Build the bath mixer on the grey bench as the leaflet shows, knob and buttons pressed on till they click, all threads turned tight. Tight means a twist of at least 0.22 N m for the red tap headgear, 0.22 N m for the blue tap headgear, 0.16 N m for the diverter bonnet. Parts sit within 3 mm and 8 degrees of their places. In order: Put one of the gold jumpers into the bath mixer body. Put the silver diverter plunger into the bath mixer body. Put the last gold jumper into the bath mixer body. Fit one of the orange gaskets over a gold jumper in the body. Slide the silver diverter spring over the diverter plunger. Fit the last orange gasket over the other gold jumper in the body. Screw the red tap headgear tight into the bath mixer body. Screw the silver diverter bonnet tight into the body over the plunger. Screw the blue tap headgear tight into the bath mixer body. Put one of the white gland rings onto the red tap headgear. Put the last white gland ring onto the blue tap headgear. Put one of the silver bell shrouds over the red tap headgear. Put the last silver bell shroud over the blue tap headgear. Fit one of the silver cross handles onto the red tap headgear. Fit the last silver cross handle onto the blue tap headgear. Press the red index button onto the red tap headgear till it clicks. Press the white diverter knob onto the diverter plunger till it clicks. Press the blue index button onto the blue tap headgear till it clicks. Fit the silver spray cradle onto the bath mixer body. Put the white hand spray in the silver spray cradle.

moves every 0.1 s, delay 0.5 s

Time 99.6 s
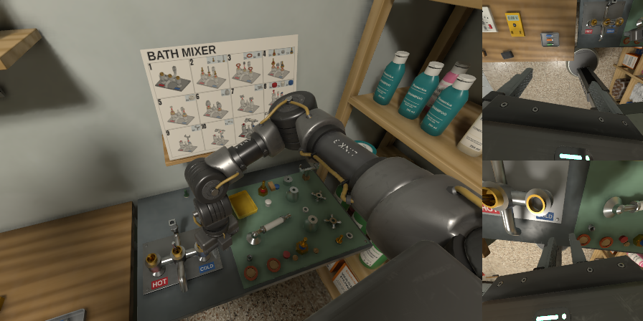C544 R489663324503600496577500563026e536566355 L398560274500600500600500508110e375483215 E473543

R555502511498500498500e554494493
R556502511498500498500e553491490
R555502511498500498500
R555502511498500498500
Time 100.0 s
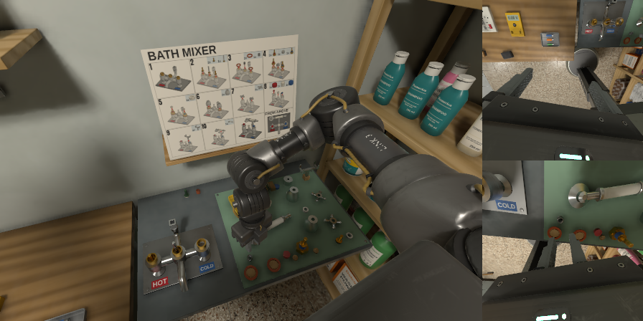C543 R513664330506600493577500563026e560565357 L398560274500600500600500508110e375483215 E473543

R555503511
R556503511498500499500
R555502511498500498500
R554502512498500498500
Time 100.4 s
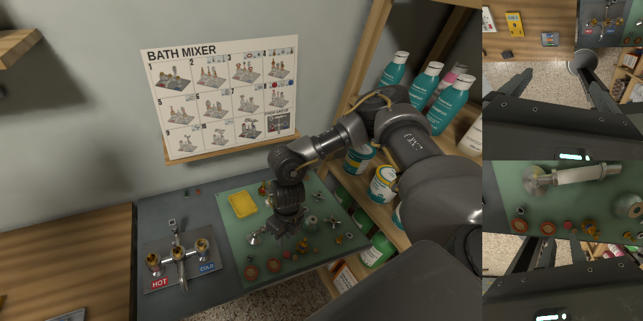C543 R538665335508599490577500563026e584562352 L398560274500600500600500508110e375483215 E473543

R553502511498500498500
R548503510
R533508507499500499500
R520511504
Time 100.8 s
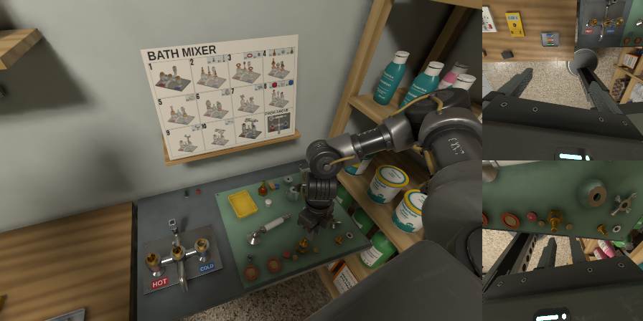C543 R561666340510599487577501563026e605561343 L398560274500600500600500508110e375483215 E473543

R508507502500500499500
hold
R499500500
hold
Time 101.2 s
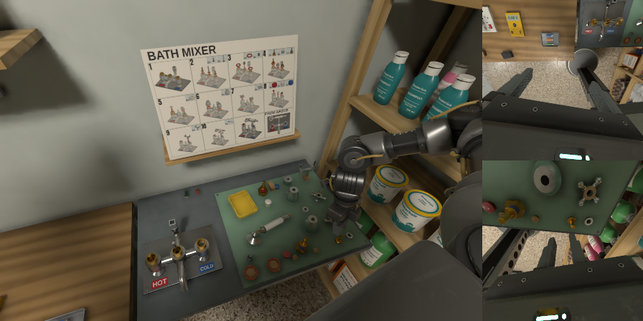C543 R584668345512598484577501563026e616560335 L398560274500600500600500508110e375483215 E473543

hold
hold
hold
hold
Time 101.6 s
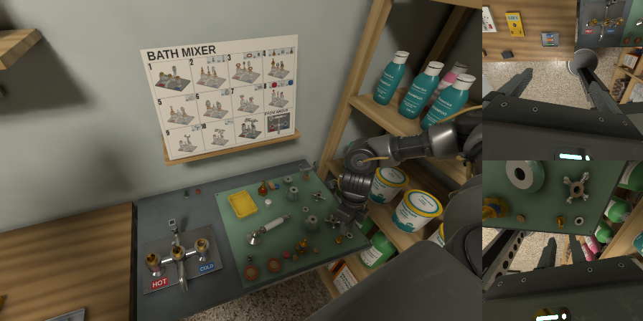C544 R586670345513598484577500563026e616561334 L398560274500600500600500508110e375483215 E473543

R499510500
R499520500
R500523500
R500521501
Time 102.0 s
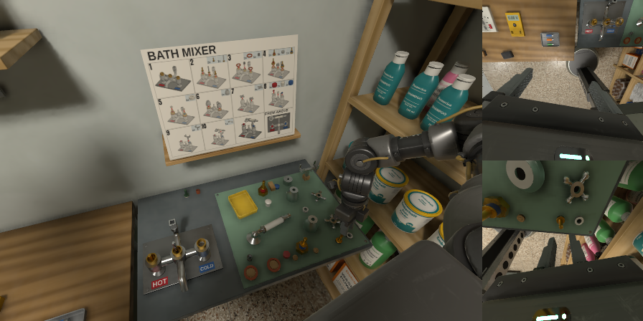C543 R586670345513598484577500563026e616561334 L398560274500600500600500508110e375483215 E473543

R500518500
R500515500
R500508500
R500502500
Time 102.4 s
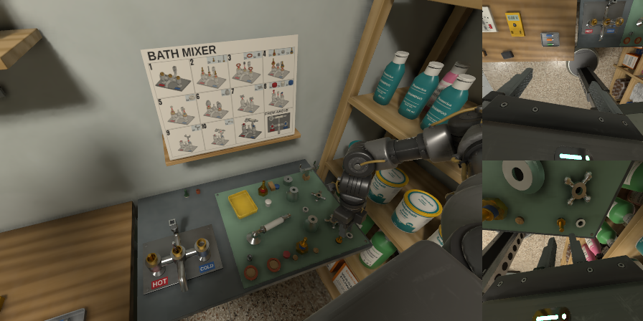C543 R586676345513598484577500563026e613564336 L398560274500600500600500508110e375483215 E473543

hold
R500500500500500500474
hold
hold
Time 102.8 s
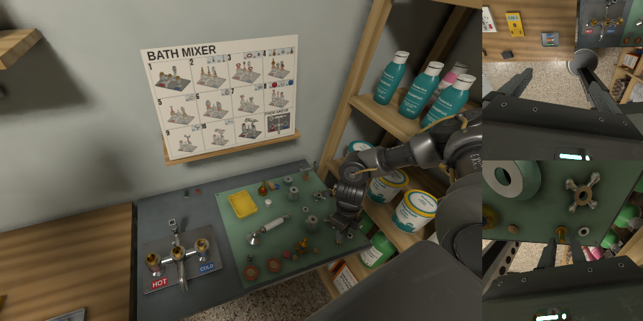C543 R586683345513598484577500563026e611567337 L398560274500600500600500508110e375483215 E473543

hold
hold
hold
hold
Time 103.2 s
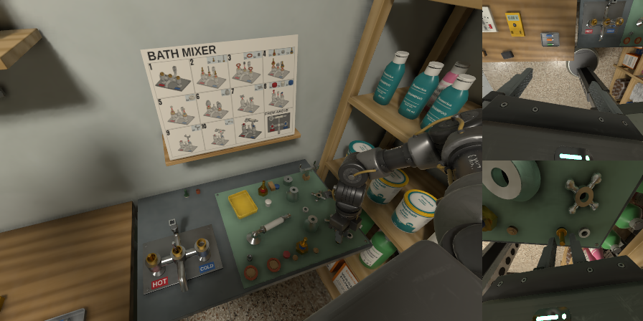C543 R586683345513598484577500563016e611567337 L398560274500600500600500508110e375483215 E473543

hold
R497486500
R490473500
R474473502
R457480503
R446486505
R444490505
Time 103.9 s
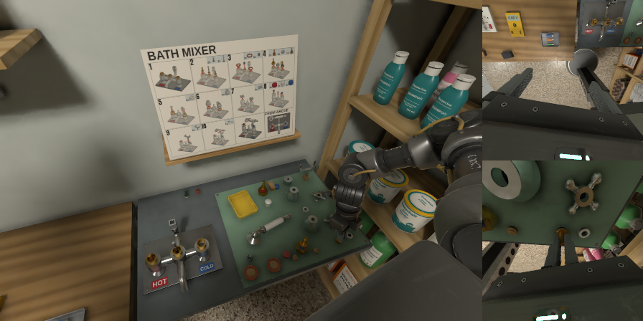C544 R585681345513598484577500563009e612566337 L398560274500600500600500508110e375483215 E473543

R444492505
R444492504e454500522
R446491502e455497519
R446491500
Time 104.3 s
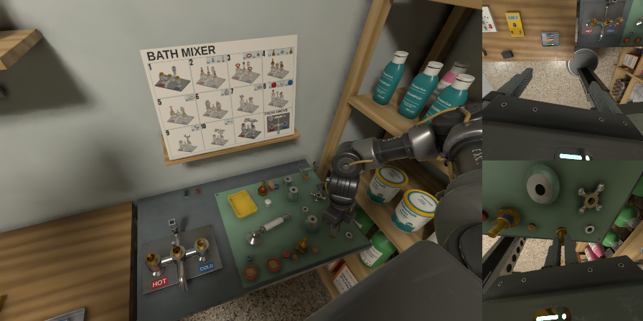C543 R572672347513598485577500563009e604564343 L398560274500600500600500508110e374483215 E473543

R445491499
R444491498
R444491495
R445491492e451497505
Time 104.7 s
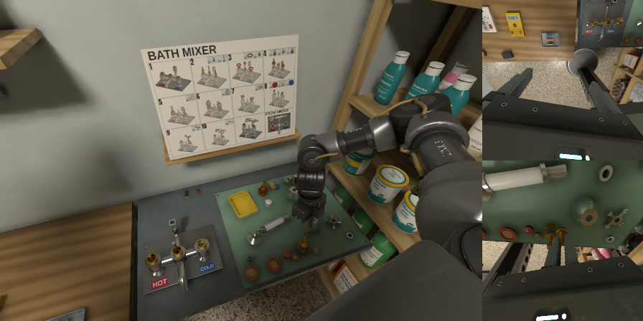C544 R548669348513598484577500563009e585564352 L398560274500600500600500508110e375483215 E473543

R446491490e445489504
R447491489e448489500
R447490486e449495497
R447490484e450497494
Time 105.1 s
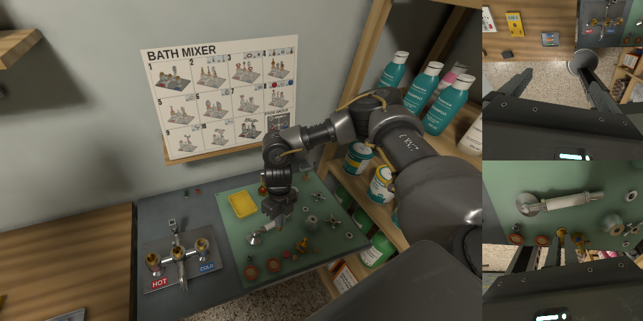C544 R522664347513598484577500563009e564565356 L398560274500600500600500508110e375483215 E473543

R448492483e449490490
R449491483e450487487
R451492483501500501500
R457494485
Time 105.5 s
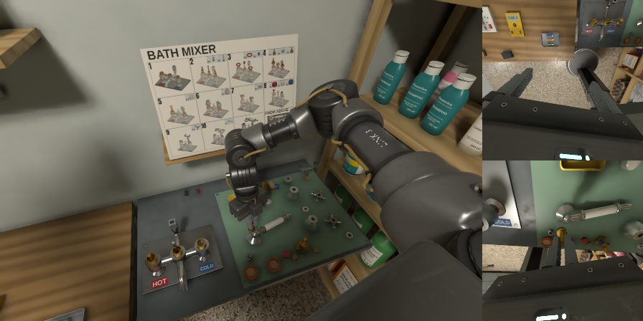C543 R501661343513598484577500563009e541562356 L398560274500600500600500508110e375484215 E473543

R469499490
R483507494
R494507498
R499502500
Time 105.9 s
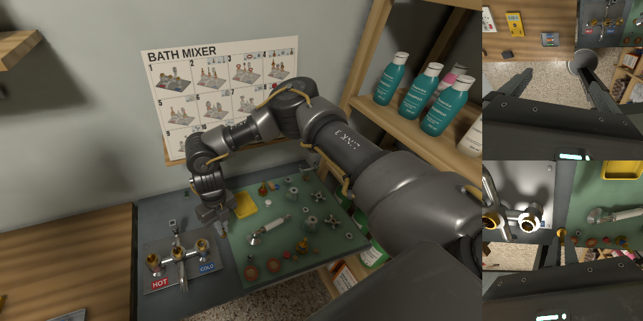C543 R479658335513598484577500563009e520559351 L398560274500600500600500508110e375484215 E473543

hold
hold
hold
hold
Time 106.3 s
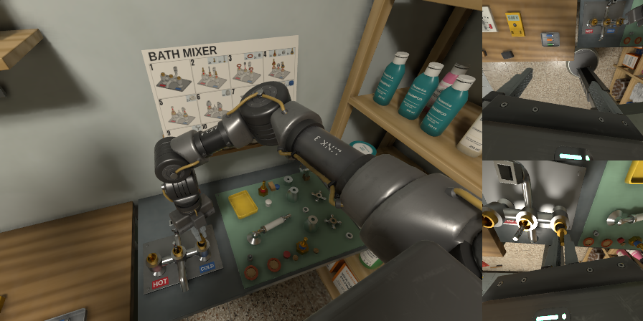C543 R467658331513598485577500563009e512560347 L398560274500600500600500508110e375483215 E473543

hold
hold
hold
R500502500
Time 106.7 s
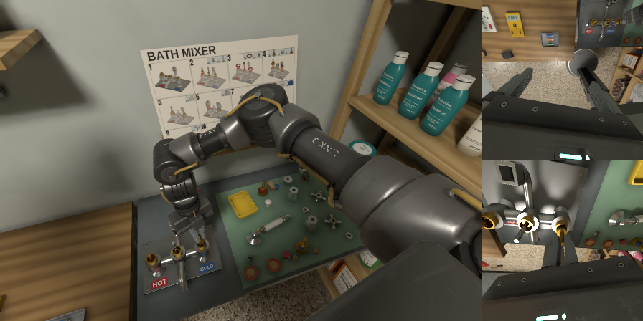C543 R467658331512598485577500563009e511560347 L398560274500600500600500508110e375483215 E473543

R500504501
R500505500
R500505500
R500505500
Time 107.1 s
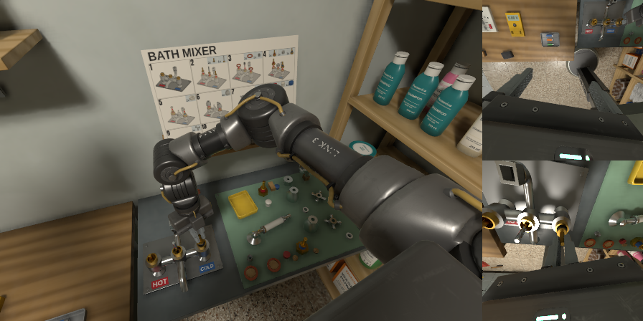C543 R467658331512598485577500563009e511560347 L398560274500600500600500508110e375483215 E473543

R500505500
R500505500
R500505500
R500505500
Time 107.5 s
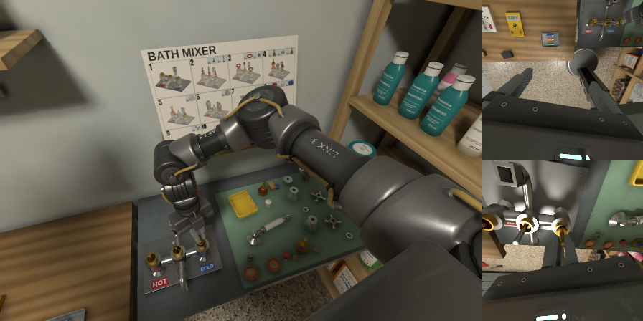C543 R467660331512598485577500563009e511562347 L398560274500600500600500508110e375483215 E473543

R500505500
R500505500
R500505500
R500505500
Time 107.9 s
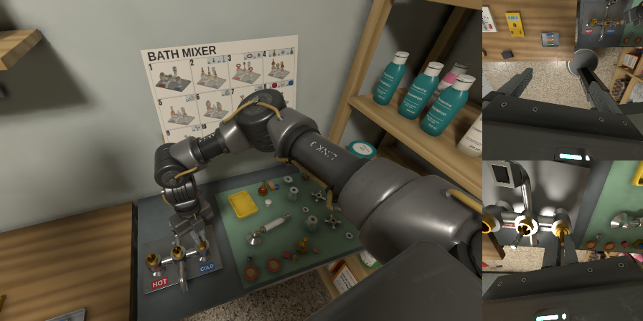C543 R467662331512598485577500563009e511563347 L398560274500600500600500508110e375483215 E473543

R500504500
R500502500
hold
hold
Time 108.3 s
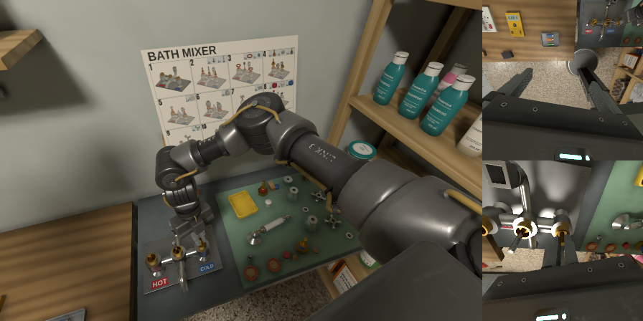C543 R467665331512598485577500563009e510565346 L398560274500600500600500508110e375483215 E473543

R500500500
hold
hold
hold
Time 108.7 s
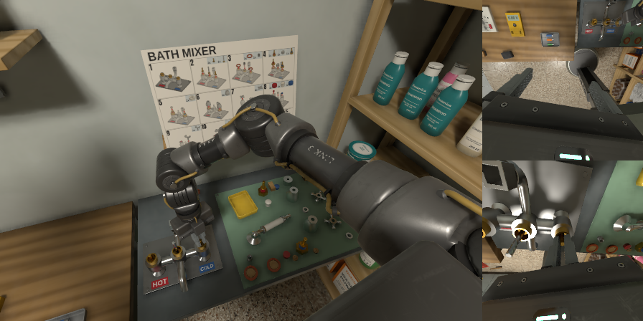C543 R467666332512598485577500563009e510566346 L398560274500600500600500508110e375483215 E473543

R500500500500500500515
hold
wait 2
R501500500500500500534
R511501496501500501500
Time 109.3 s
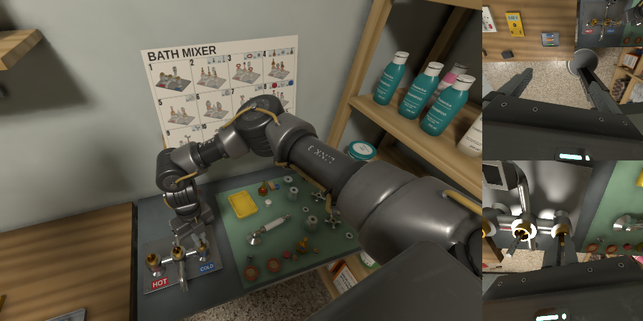C543 R467666332512598485577500563009e510565346 L398560274500600500600500508110e375483215 E473543

R524502491503500502500
R537502487504500503500
R546502483505500504500
R551503481506500505500
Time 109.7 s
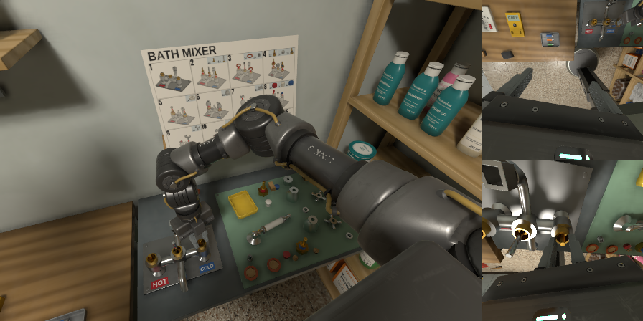C543 R468666331512598485577500563045e510565346 L398560274500600500600500508110e375483215 E473543

R551503481506500505500
R548506482505500504500
R542510484504500504500
R529516489503500502500
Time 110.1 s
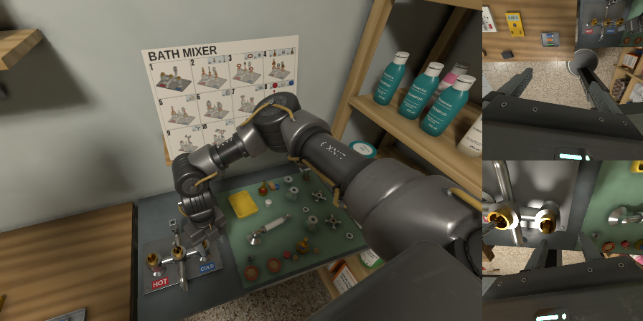C543 R484667325507599492577500563058e524566352 L398560274500600500600500508110e375483215 E473543

R515520494e508515498
R505516498e502510498
Re500504499
hold
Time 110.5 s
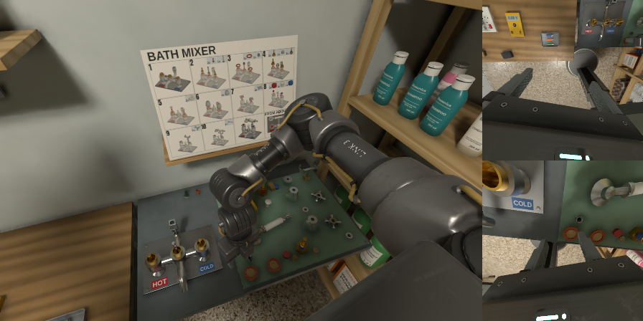C543 R502669319501600499578500563058e541570355 L398560274500600500600500508110e375483215 E473543

hold
hold
hold
hold
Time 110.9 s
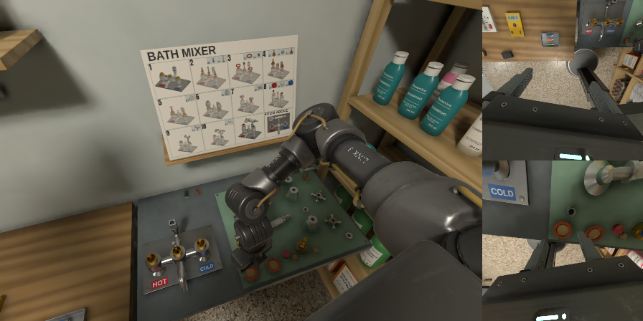C543 R506675317501600500578500563058e544575354 L398560274500600500600500508110e375483215 E473543

R500500500
hold
R501508500
R502518499500499501500
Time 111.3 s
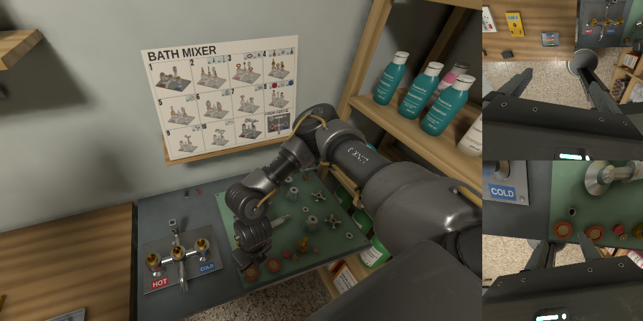C543 R506675317501600500578500563058e543575354 L398560274500600500600500508110e375483215 E473543

R502522500
R501522500
R500519500
R499515499
R500509500
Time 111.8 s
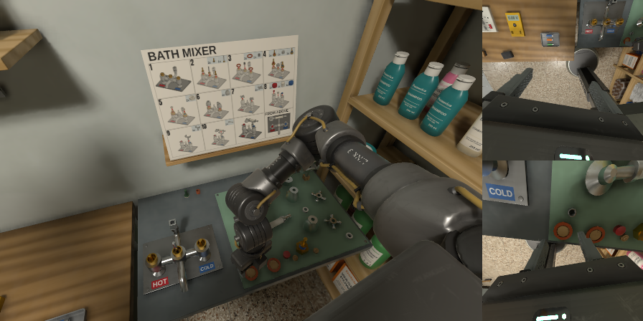C543 R506679317500600500577500564058e545578354 L398560274500600500600500508110e375483215 E473543

hold
hold
R500500500500500500479
hold
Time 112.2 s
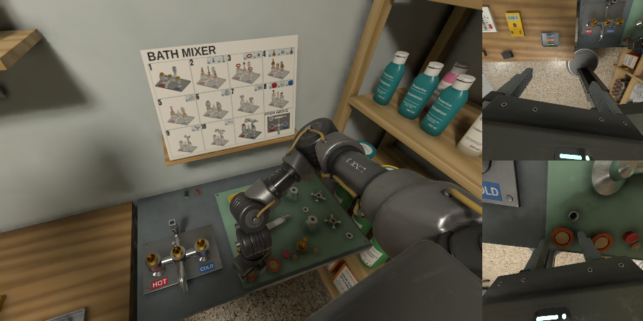C543 R506687317500600500577500564058e545584352 L398560274500600500600500508110e375483215 E473543

hold
hold
hold
hold
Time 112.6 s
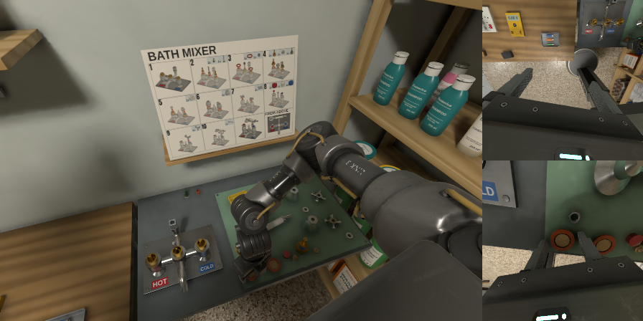C543 R506688317500600500577500564058e546585352 L398560274500600500600500508110e375483215 E473543

hold
R500500500500500500490
hold
hold
hold
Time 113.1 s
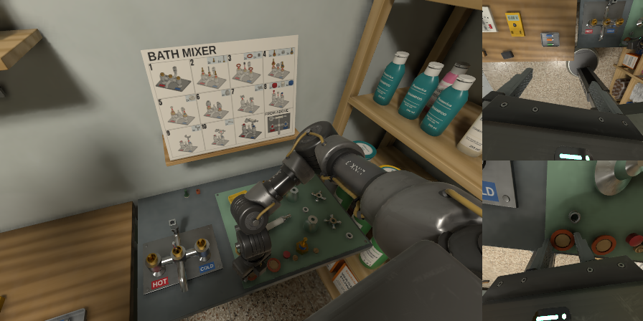C543 R506688317500600500577500564043e546585352 L398560274500600500600500508110e375483215 E473543

hold
R496488500
R490477499e486481505
R474475497e471481502
R459479496
R451482496
R449483495
R450483495
R451483496
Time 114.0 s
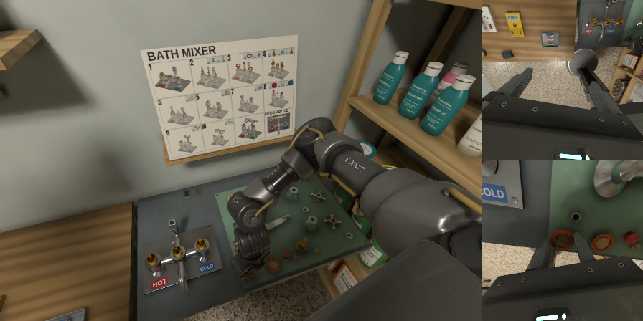C544 R503682317500600500577500564043e539579353 L398560274500600500600500508110e374483215 E473543

R451482496
R450482495
R450483495e459484480
R451483495e462485479
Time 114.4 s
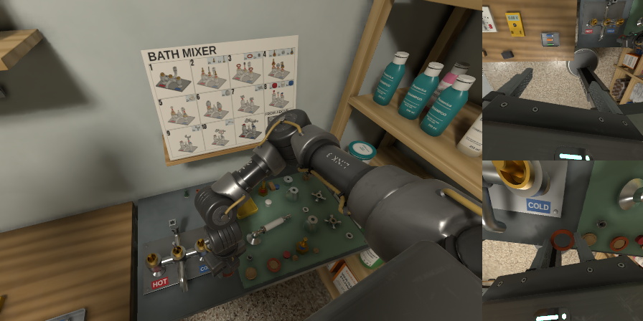C543 R482674315500600500577500564043e521575349 L398560274500600500600500508110e375483215 E473543

R453484497
R457486499501501501500
R465490502
R474494506
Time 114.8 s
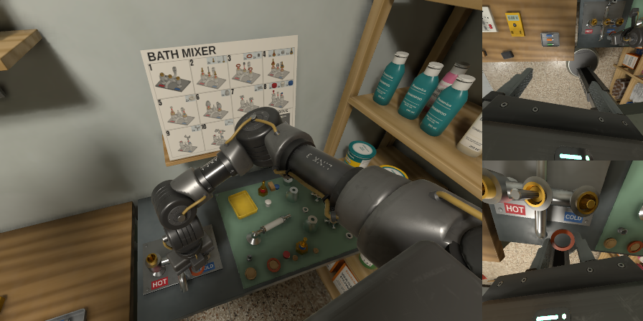C543 R461667313500600499577500564043e503569341 L398560274500600500600500508110e375483215 E473543

R480498513
R483502517
R488505516
R494508513
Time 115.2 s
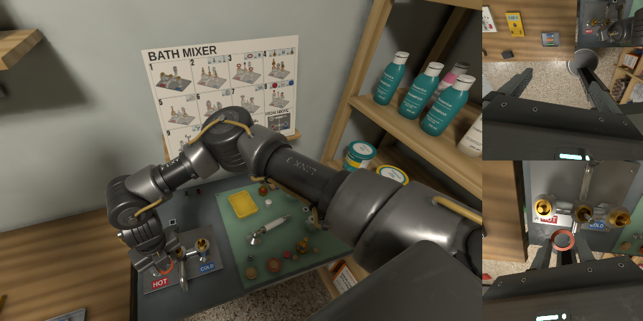C543 R441660312500600500577500563043e491565332 L398560274500600500600500508110e375483215 E473543

R497511507500500500500
R499511502
R501507500
hold
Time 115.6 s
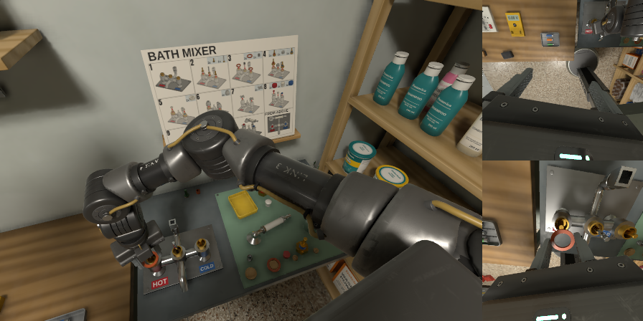C543 R432660317500600500577500563043e486565328 L398560274500600500600500508110e375483215 E473543

hold
hold
R500500500
hold
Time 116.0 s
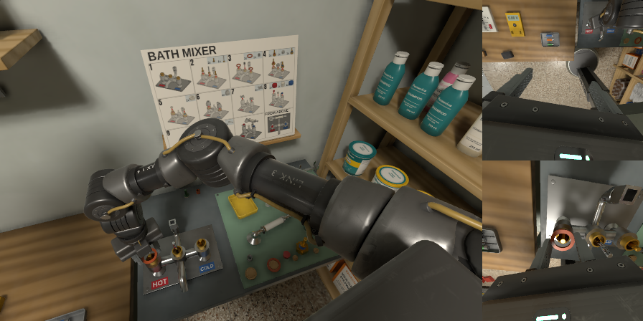C543 R431664320500600500577500563043e485568326 L398560274500600500600500508110e375483215 E473543

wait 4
R501501500
R501503500
R500505500
R500505500
R500505499
R500505500
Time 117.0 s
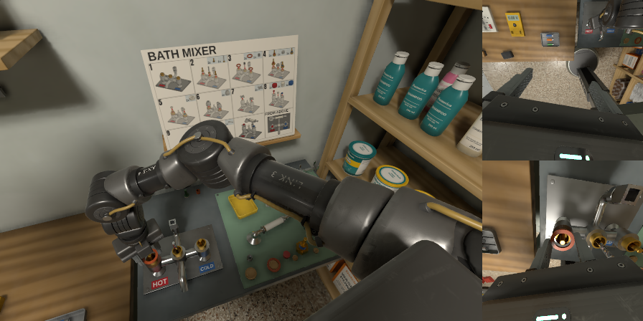C543 R431665320500600500577500563043e485568326 L398560274500600500600500508110e375483215 E473543

R500505500
R500504500
R500504500
R501505500
